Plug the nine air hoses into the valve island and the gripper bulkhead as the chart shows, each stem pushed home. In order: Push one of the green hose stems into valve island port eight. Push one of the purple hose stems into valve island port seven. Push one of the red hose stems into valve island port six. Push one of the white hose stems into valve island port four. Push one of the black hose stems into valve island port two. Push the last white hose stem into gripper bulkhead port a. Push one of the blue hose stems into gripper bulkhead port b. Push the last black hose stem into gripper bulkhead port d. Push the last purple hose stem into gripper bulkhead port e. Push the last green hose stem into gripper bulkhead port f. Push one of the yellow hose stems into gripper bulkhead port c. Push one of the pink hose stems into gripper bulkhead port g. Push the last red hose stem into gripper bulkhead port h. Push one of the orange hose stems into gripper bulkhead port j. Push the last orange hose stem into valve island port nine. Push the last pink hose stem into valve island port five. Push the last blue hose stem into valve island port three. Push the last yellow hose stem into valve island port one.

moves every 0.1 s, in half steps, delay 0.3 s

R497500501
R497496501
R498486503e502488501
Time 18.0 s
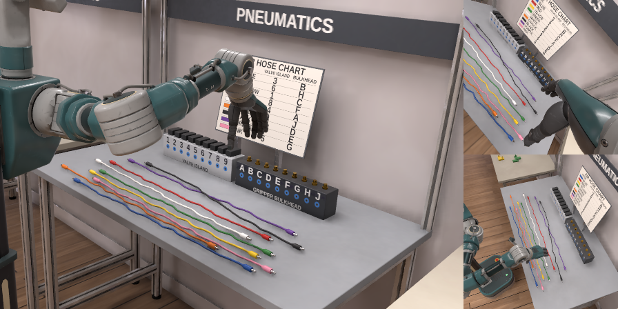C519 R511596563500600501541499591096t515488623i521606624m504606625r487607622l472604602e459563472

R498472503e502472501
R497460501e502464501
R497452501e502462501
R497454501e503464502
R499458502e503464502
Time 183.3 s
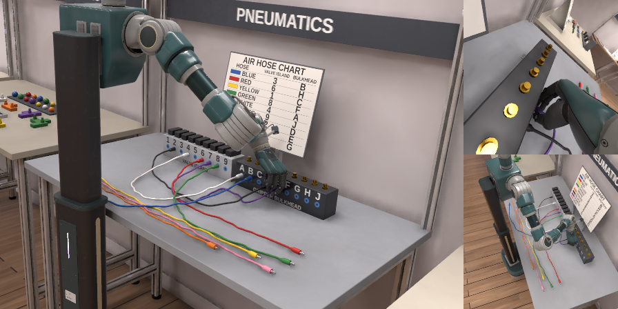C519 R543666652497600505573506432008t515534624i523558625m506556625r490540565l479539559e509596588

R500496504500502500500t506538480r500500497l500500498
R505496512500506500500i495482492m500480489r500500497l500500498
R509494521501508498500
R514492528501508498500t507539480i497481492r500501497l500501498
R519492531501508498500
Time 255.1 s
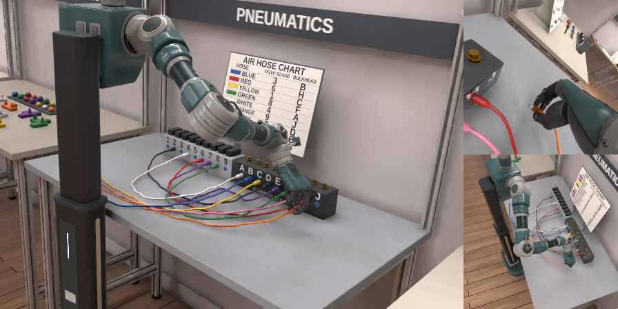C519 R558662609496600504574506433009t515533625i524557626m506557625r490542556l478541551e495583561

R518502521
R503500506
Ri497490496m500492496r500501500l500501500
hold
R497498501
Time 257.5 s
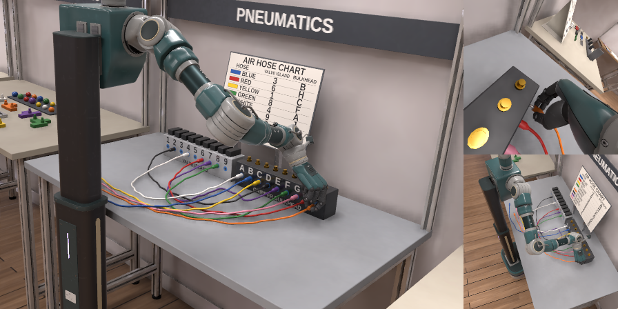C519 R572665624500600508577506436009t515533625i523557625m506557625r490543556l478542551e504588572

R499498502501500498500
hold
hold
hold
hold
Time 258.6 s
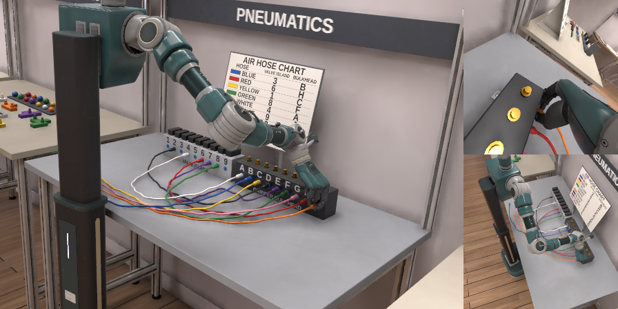C519 R574665627502599510570506429008t512534625i523557625m506557625r490543556l478542551e505592577

R503496504499494502500t504514496i499493498m500493497
R497498496495490504500t500499500i500499500m499500500
R492502493492492507500i500501500m499501500
R487504490492496507500t499499500i500502500m499502500
R487504490494500506500t499499500m500502500
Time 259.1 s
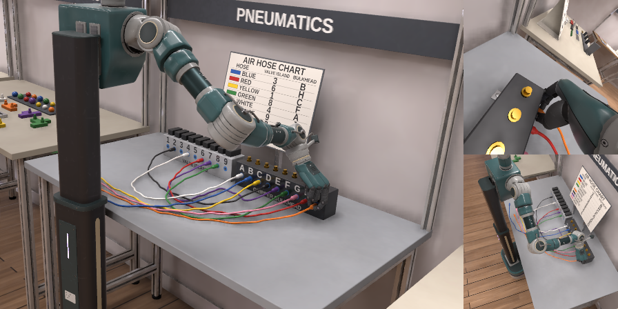C519 R574665627501600509571506430009t513534625i523557626m506557625r490543556l478542551e505592577

Rt499498500i500502500m500503500
Rt499497499i500503499m500503500
hold
Rt501500500i500502500r500498502l500499501
Rt502501500m501501500r500499504l501498505
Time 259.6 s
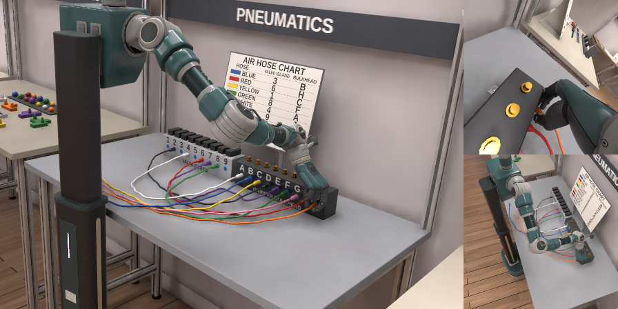C519 R573666625496600504573506432015t512530625i523560626m505561625r490543556l478542551e506591577

Rt503506500i501496500m501495500r500498509l501497508
Rt502506500i501495500r500499508l501498507
Rt502501500i501495500m500495500
Ri500495500m500495500
Ri500499500m500495500
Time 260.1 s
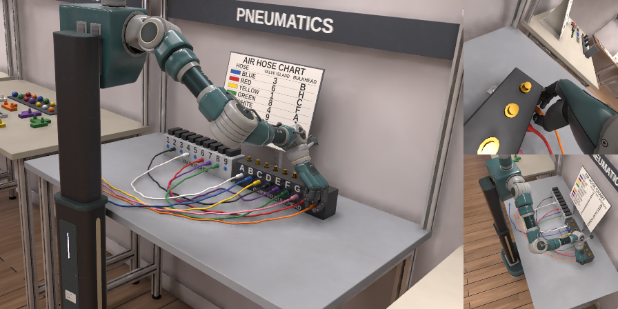C519 R573666625496600504573506432014t514531624i523560625m506560626r490540563l479539557e506591577

Rm500495500
Rt501510497i499495498m500497498
Rt503526491i497487495m499491494r500500497l500501498
Rt505538482i496480491m499484489l501500497
Rt506540480i496479491m499482489r500500497l501500497
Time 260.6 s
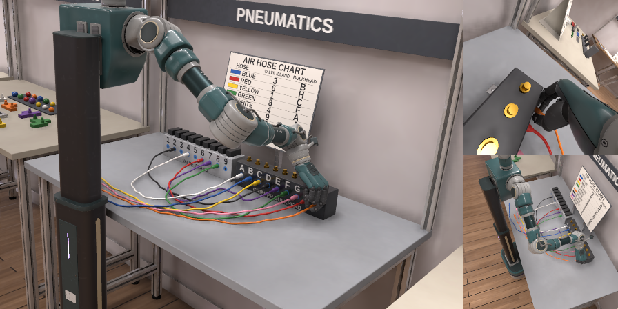C519 R573666625496600504573506432011t514530625i524558626m506554626r490540566l479539560e506591577

R499498502r500500497l501501497
R498496503r500500497l501500497
R501496507500502500500i499478490r500500497l500500498
R507496516501506498500r500501497l500500498e513504518
R513494526501508498500
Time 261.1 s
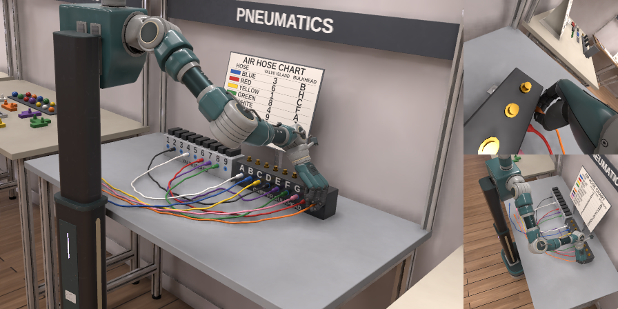C519 R573666625496600504573506432006t513534624i519556626m504553625r490540562l479540556e506591577

R520490534501508498500t507539480m500481489r500501497l500501498
R519488536501508498500
hold
Ri495477490m499479488r500501499l500501499
R513490526
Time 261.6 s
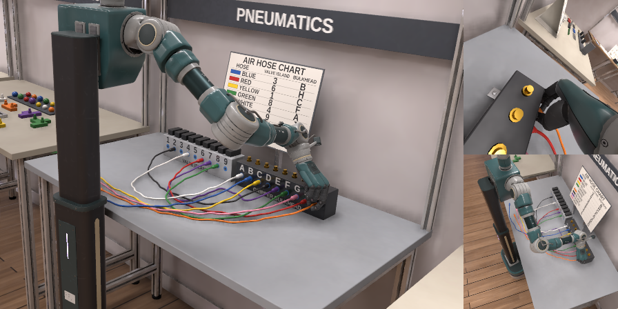C519 R574665626496600503568505427006t513535624i524556626m505555626r490541558l479540552e507593581

hold
R511494517505492496500
R502496501506484497500
R497498494506484497500
R493500492t507539480i494476489m499478488r499501499
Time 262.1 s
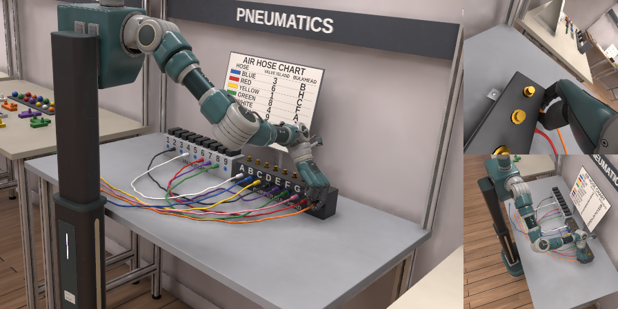C519 R574665626495600502567505426006t512535623i524556627m506555626r490542556l478541551e508594583

R491498495
R492498498
hold
hold
R496500500t505536482i494479490m499482489r500500501
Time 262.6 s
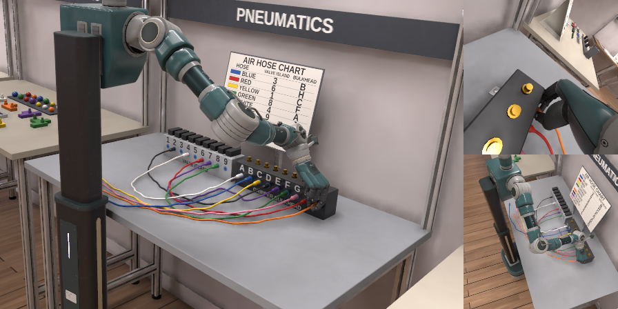C519 R573665626497600505573505432006t515535624i525557627m506554626r490543556l478541551e507590577

R497500501t502517493i498496498m500497496r500499504l500500501
R497500498t501494500i500513500m501514500r501498508l501498506
R493496496t500485500i499516499m500519500r500499506l501498505
R491484491t500482501i499516499m500519500l500499503
R487470486t499488501i499508499m500510500r500500502l500500502
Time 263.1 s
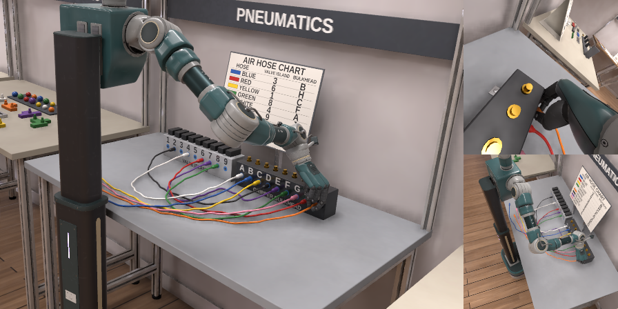C519 R573665626497600505573506432007t515535624i525558627m506556626r490542558l478541552e506590577

R478458478500498500500t500497500m500503499r500500502
R466452470500494500500m500499500
R453452460500490500500r500500501l500500502
R441456458497486501500r500499501
R426466477497480501500e452470446
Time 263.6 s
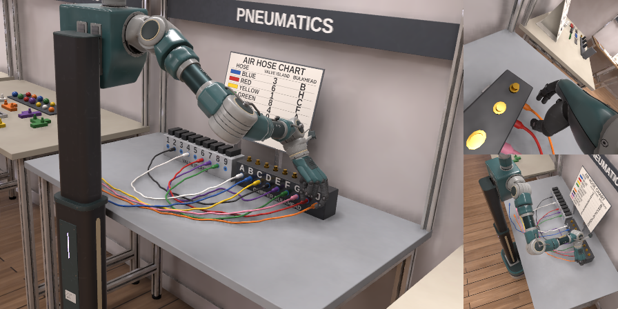C519 R570658621497600505574505433041t515519624i524574625m506575625r490541565l478539558e505586572

R415476505498476499500l501500501e445496460
R404486536498474499500e448520478
R400494556498474499500e470518492
R397500566500472500500e491508500
R397500566500472500500e502506505
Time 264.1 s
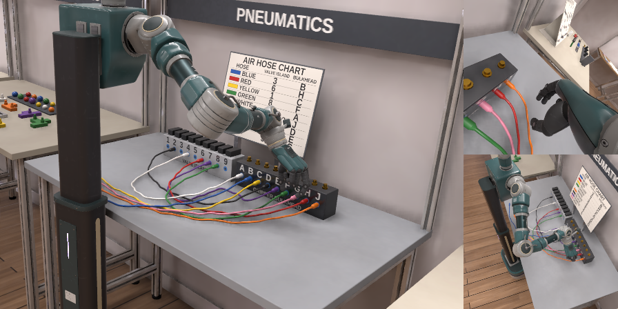C519 R551649616497600503584504446040t515520624i524574625m506574625r490540566l479539560e493580558

R397500566498472499500e510512510
R397498566498472499500e513522521
R397498566500472500500e510532526
R395498565500472500500e502546533
R395500565500472500500e492560539
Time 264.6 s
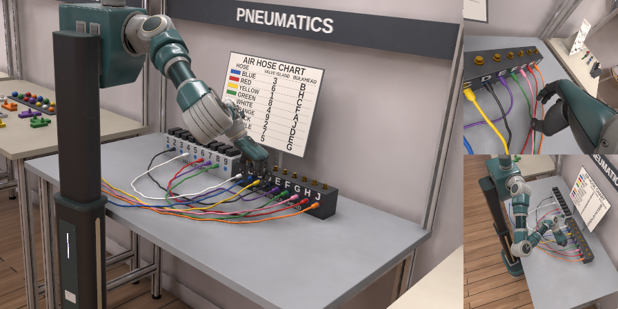C519 R523648633499600501595501470040t515520624i524574625m506574625r490540566l479539560e490583559

R395500565500472500500e481568547
R395498565500472500500e472570551
R398498564500472500500e467568555
R413500554500476500500e467558550
R431500542500482500500e459546537
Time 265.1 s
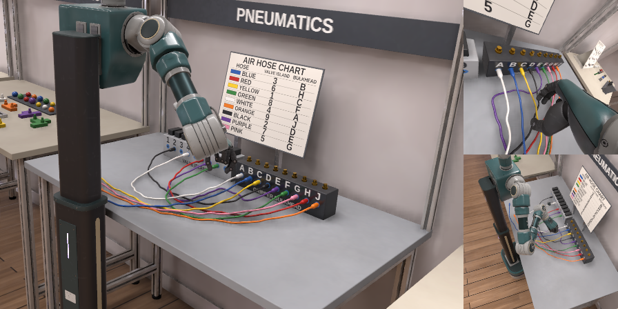C519 R495648651500600500600500496040t515520624i524574625m506574625r490540566l479539560e489599569

R460500523499490502500e470524517
Re489504503
hold
hold
hold
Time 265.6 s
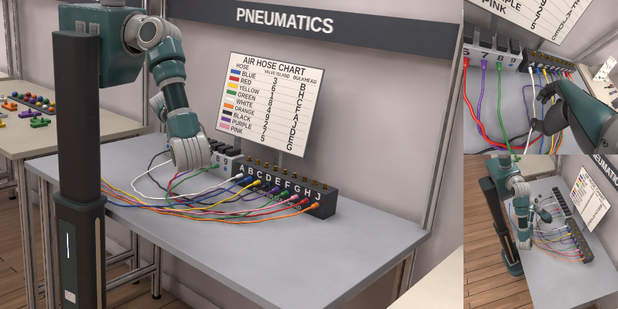C519 R478647662501600500599499512040t515520624i524574625m506574625r490540566l479539560e479613581

R496500503
B499501503
B495503510
B490505521
B484508533
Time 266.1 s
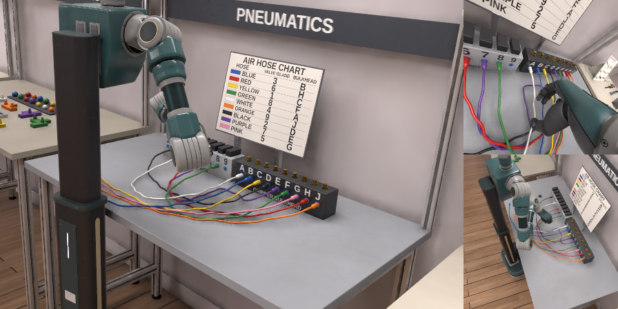C519 R478647662500600500599500512040t515520624i524574625m506574625r490540566l479539560e479613581

B480511544
B475513553
B471514561
B468515568
B466516573
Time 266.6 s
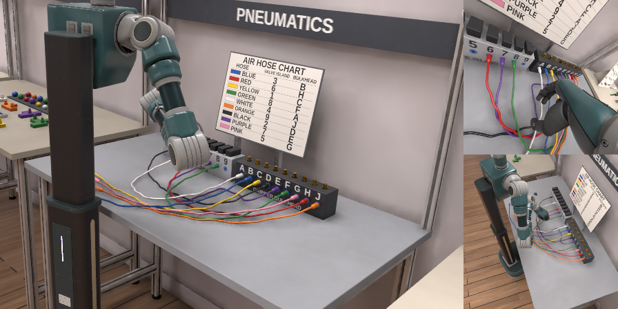C519 R467647665500600500597500523040t515520624i524574625m506574625r490540566l479539560e477613584

B464517576
B463518578
B464518578
B464517576
B466516573
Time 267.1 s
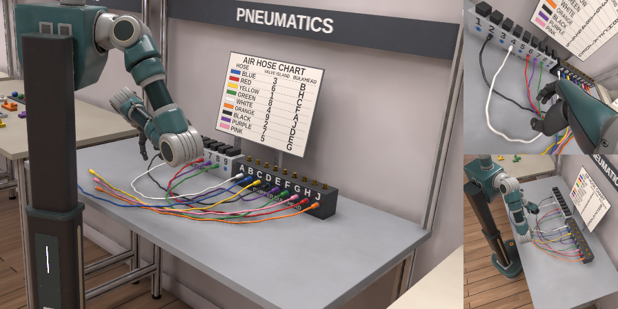C519 R443647667500600500589500546040t515520624i524574625m506574625r490540566l479539560e472613592

B468515569
B471514562
B475512554
B479510545
B484508535
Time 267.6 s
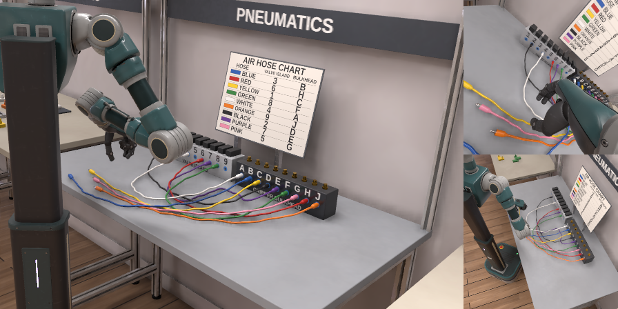C519 R413647662500600500571500571040t515520624i524574625m506574625r490540566l479539560e464613598

R499500502 B489506524
B495504512
hold
hold
hold
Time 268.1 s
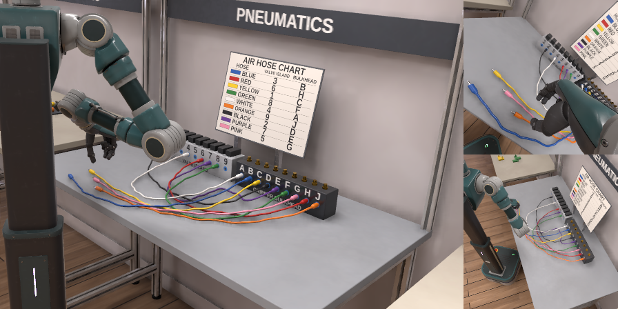C519 R400647656500600500560500580040t515520624i524574625m506574625r490540566l479539560e459613601

hold
hold
R495528497e493500471
R495556497502502501500e490498456
R496570495e497496469
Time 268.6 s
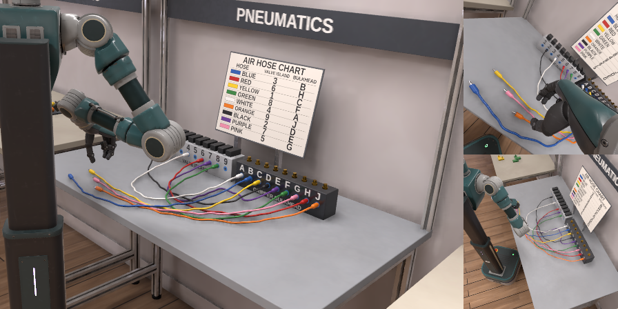C519 R400647657500600500560500580040t515520624i524574625m506574625r490540566l479539560e459613601

R497572496e502496485
R497562496502500501500e502498492
R498544499
R498522499
hold
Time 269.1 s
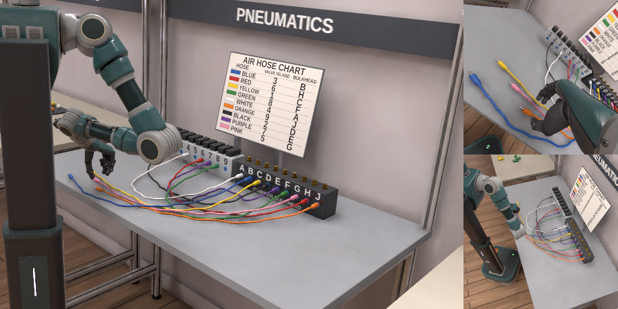C519 R399663656500600500561500579040t515520624i524574625m506574625r490540566l479539560e457613595

R498500499
hold
hold
hold
R499500502
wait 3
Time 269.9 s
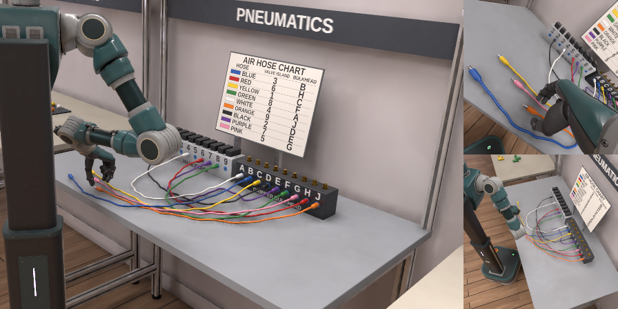C519 R399667656499600501561499579040t515520624i524574625m506574625r490540566l479539560e456613594

R497512501t500505500i500494500m500494500
R496522503t500511500i500489500m500489500
R495526502t500505499i500498499m500498499l500500499
R496524500t501517496i499492498m500492497r500500498l500500498
R497520501t500501500i500497500m500497500r500500501l500499500
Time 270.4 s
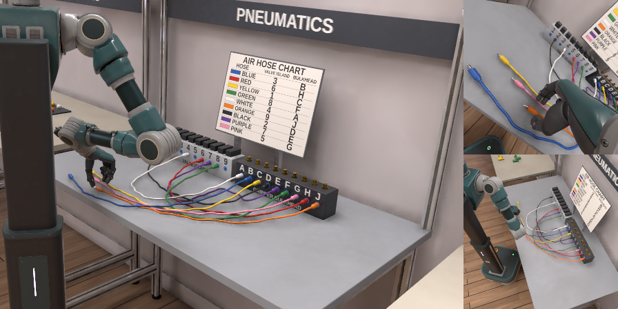C519 R399669657500600501561499579034t515522624i524571625m506571626r490540566l479539560e456613594

R498514499i500498501r500500501l500500501
R498508499t500496502m500501501r500500501
Rt501516496i499493498m500492497r500501498l500501498
Rt503527490i498487495m499487494r500500497l501500497
Rt502523491i498488496m499489495r500500497l501500497
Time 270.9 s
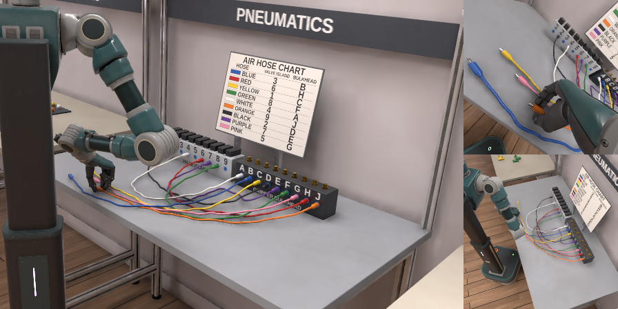C519 R399674657499600501561499579019t515530624i524564625m506563625r490540566l479539560e455614594

Rt501511496i499493498m499493497r500500497l501501497
Rt500508498i500495499m500495499r500500497l501500498
Rm500494498r500500497l500500498
Rt501509497r500500497l500500498
Rt501512496i499493498m500493497l500500498
